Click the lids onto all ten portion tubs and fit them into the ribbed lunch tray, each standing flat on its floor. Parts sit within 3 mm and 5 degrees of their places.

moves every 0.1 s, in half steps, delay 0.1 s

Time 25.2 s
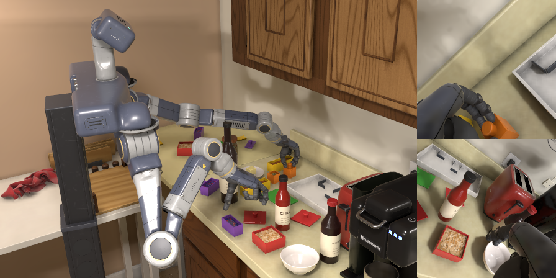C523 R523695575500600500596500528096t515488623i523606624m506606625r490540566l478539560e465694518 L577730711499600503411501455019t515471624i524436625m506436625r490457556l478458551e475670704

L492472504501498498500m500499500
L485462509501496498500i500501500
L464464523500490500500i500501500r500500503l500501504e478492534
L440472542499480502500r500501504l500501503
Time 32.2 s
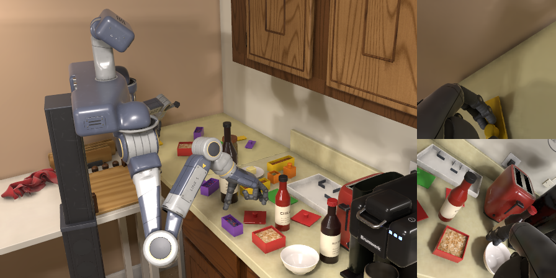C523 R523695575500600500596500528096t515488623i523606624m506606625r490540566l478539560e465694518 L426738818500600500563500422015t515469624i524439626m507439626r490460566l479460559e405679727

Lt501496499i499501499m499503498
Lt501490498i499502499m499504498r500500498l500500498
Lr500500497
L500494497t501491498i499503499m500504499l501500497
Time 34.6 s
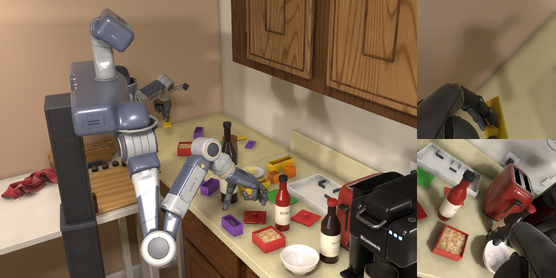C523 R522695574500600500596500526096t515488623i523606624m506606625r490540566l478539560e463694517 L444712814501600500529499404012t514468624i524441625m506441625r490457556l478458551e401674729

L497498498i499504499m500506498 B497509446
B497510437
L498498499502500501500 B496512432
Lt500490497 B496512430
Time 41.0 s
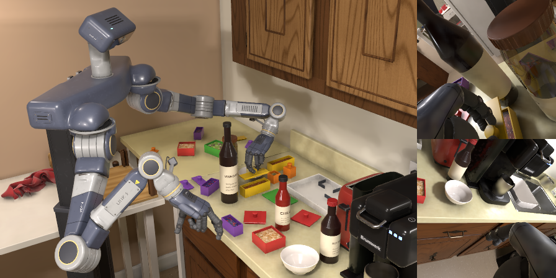C523 R489695539500600500598500479096t515488623i523606624m506606625r490540566l478539560e410694516 L539720680496600497571505570012t514468624i523442625m506441625r490457556l478458551e490666716

hold
hold
hold
L500500503500502500500
L505504504498504499500
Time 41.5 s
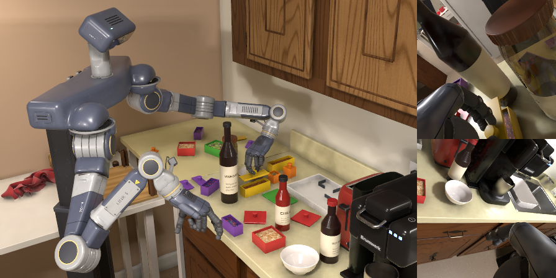C523 R489695539500600500598500479096t515488623i523606624m506606625r490540566l478539560e410694516 L539720680496600497572505569012t514468624i523442625m506441625r490457556l478458551e490666716

L503514502498504499500
L500522500
L497524500
L497520500
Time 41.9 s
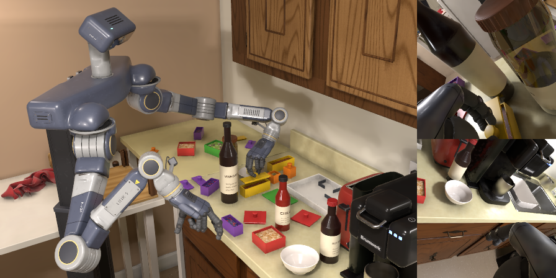C523 R489695539500600500598500479096t515488623i523606624m506606625r490540566l478539560e410694516 L540724680496600496574505567012t514468624i523442625m506441625r490457556l478458551e491667715

L497514500
L498510499
L498508499
L497508500
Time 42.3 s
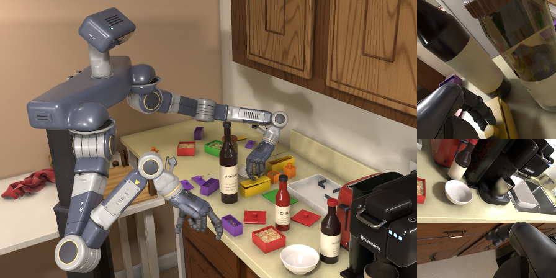C523 R489695539500600500598500479096t515488623i523606624m506606625r490540566l478539560e410694516 L540727680496600496574505567012t514468624i523442625m506441625r490457556l478458551e491669714

L497508500
L497508500
hold
hold
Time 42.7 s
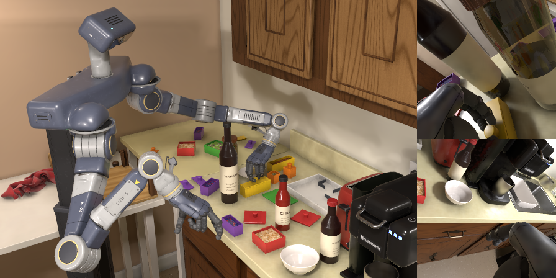C523 R489695539500600500598500479096t515488623i523606624m506606625r490540566l478539560e410694516 L540729680496600496574505567012t514468624i523442625m506441625r490457556l478458551e491669713

L500510500i500504499m500507497
L500516500
L497522500
L497526500
L499522502t502489497i499505498m499505498
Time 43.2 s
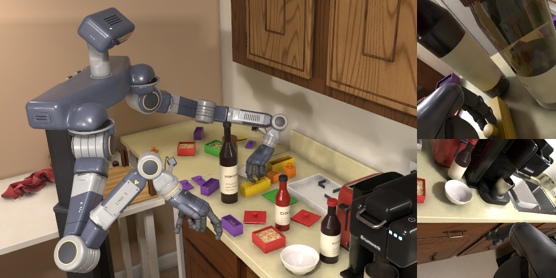C523 R488695539500600500598500479096t515488623i523606624m506606625r490540566l478539560e410694516 L540730680497600496574505567011t514468624i524442625m507442625r490457556l478458551e491670712

L497522500
L497522500
hold
L496514499
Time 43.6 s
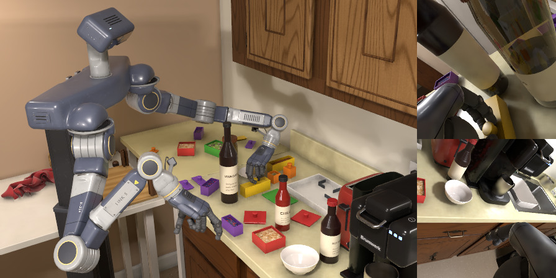C523 R488695539500600500598500479096t515488623i523606624m506606625r490540566l478539560e410694516 L540731681498600497574504567010t515466623i524441625m506441625r490457556l478458551e492670712

L496504499
L494494501e501492506
L494482501
L497472500t501492498i499505499m500505498
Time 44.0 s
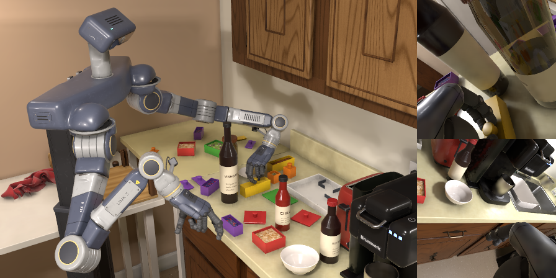C523 R489695539500600500598500479096t515488623i523606624m506606625r490540566l478539560e410694516 L540730681497600497574505567010t515467623i524441625m506441625r490457556l478458551e491669713

L496468499t501493499i499503500m500504499
L496466499i499503499
L497466500499500502500t501492498i499504499
L498474499t501491497i499505498m500505498
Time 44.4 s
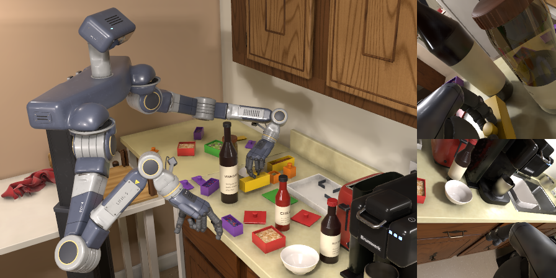C523 R489695539500600500598500479096t515488623i523606624m506606625r490540566l478539560e410694516 L540723680496600496574505567011t515467624i524441625m506441625r490457556l478458551e491667715

L498484499t501490497
L497492500t500490497i499506498
L497496500m500506498
hold
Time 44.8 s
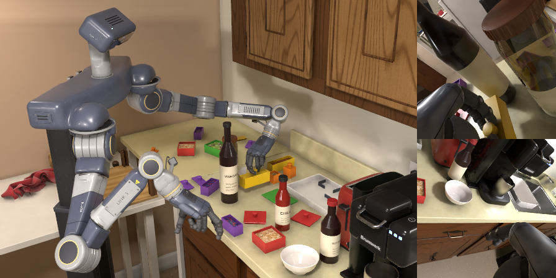C523 R489695539500600500598500479096t515488623i523606624m506606625r490540566l478539560e410694516 L540720681496600496574506567010t515467624i524441625m506441626r490457556l478458551e491666715

hold
L507494498501496498500
L517488498501488498500
L526484500500482500500
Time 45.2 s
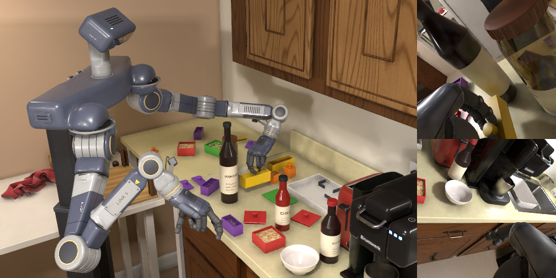C523 R489695539500600500598500479096t515488623i523606624m506606625r490540566l478539560e410694516 L541720680496600496572505569010t515467624i524441625m507441626r490457556l478458551e492666715

L531482499498478499500
L539480495498472499500
L545478495500466500500
L542482495501464498500
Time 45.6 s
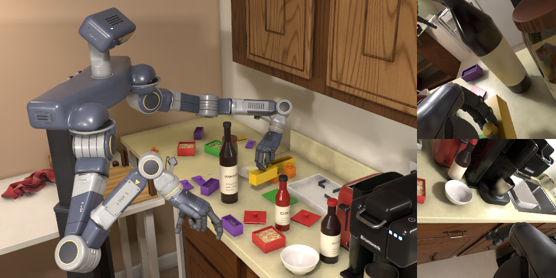C523 R489695539500600500598500479096t515488623i523606624m506606625r490540566l478539560e410694516 L549716680497600495557506582010t515467624i524441625m507441626r490457556l478458551e494664713

L538488494500464497500e510490497
L535492494498464499500
L533496493498464499500
L530498491500464497500
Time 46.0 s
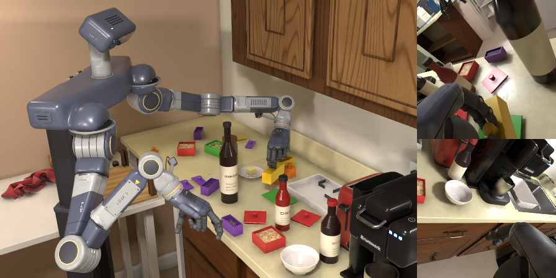C523 R489695539500600500598500479096t515488623i523606624m506606625r490540566l478539560e410694516 L559714679499600494532506594010t515467624i524441625m507441626r490457556l478458551e496662712

L530500491501464498500
L529500492501464498500
L529500492500464497500t501489497i499504499m499506497
L529498492498464499500
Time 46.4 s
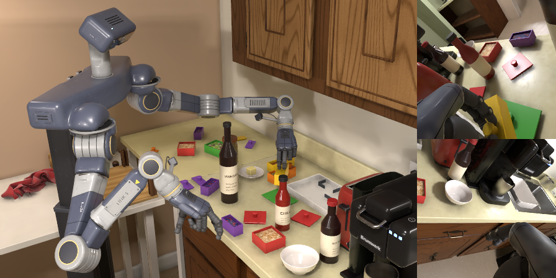C523 R489695539500600500598500479096t515488623i523606624m506606625r490540566l478539560e410694516 L566715677501600495505505600010t515467624i524441625m507441626r490457556l478458551e495664712

L529498492498466499500e495502503
L527500491500466497500e495502506
L527498491501464498500
L526500490501464498500
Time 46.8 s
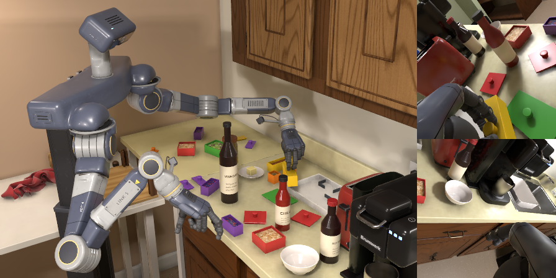C523 R489695539500600500598500479096t515488623i523606624m506606625r490540566l478539560e410694516 L573715675503600495478506597010t515466624i525441626m506442625r490457556l478458551e494665713

L523504490500464497500
L521506489498464499500
L520506488498464499500
L516508490501470498500
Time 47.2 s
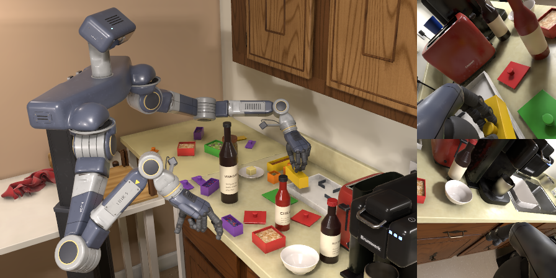C523 R489695539500600500598500479096t515488623i523606624m506606625r490540566l478539560e410694516 L579716673505600495452506587010t515466624i525441626m506442625r490457556l478458551e492667714

L512508491501476498500e498502503
L508510493500482500500e499500502
L502510497500488500500
L500506497500494497500
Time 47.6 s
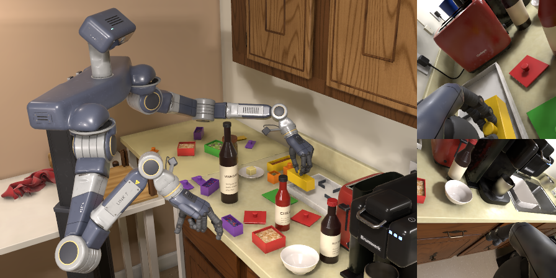C523 R489695539500600500598500479096t515488623i523606624m506606625r490540566l478539560e410694516 L582719671505600497438506578010t515466624i525441626m506442625r490457556l478458551e491669714

hold
L497496500500500500500
hold
hold
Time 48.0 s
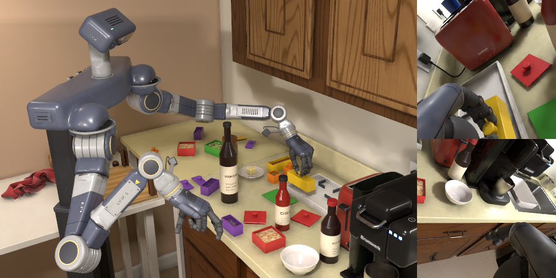C523 R489695539500600500598500479096t515488623i523606624m506606625r490540566l478539560e410694516 L582719671506600497436506577010t515466624i525441626m506442625r490457556l478458551e490669714

hold
L500512500499500502500
L502524501499500504500
L500524500499500504500
L499518502
